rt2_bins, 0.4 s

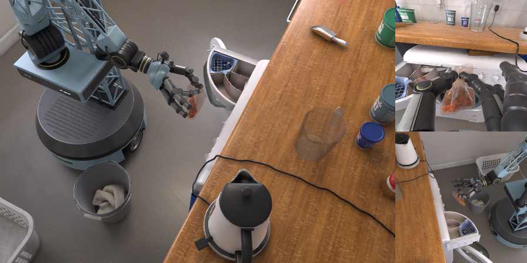R 58 706 899, -8 96 -27, 100 8 0, 0, tips 0 -19 177, 30 94 177, 0 4 178, -30 95 177. Camera 735 1042 1884, -46 -22 -86, -44 90 1

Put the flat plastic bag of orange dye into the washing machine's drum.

0 129 119 47 133 129 124 255 128 128 127 128 128 128 128 128 128 128 127 128
